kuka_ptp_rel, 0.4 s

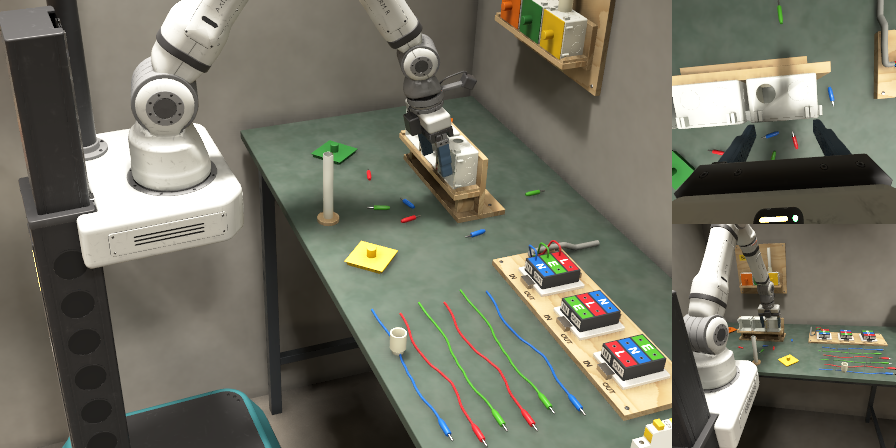R joints 12 29 118 5 20 -14, 559 -98 119, 22 -2 -97, -5 -100 1, 82. Torso joints 577. Base. Camera -233 -1553 1015, 31 78 -54, 93 -37 0

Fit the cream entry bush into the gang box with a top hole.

PTP_REL {A1 -2.77, A2 -6.90, A3 3.01, A4 -2.77, A5 3.85, A6 5.40}
GRIP(89.9)
